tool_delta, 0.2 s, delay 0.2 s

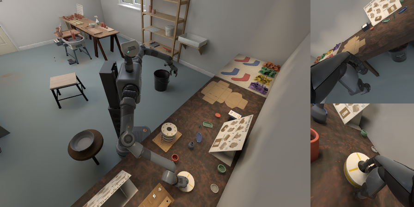R 224 1102 246, 1 100 1, 100 -1 -4, 39, tips 17 8 123, 27 84 125, 6 43 75, -13 40 66. L 276 952 1437, 3 100 -4, -91 5 42, 31, tips 16 -14 123, 26 -78 125, 6 -44 75, -13 -40 66. Base. Camera 1859, 3 72 69, 100 -4 0

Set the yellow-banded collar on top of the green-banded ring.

R499499500500500500484t500513500i499489500m500500499r500500500 L500500500500500500499t500500500i500500500m500500500r500500500 B500500500
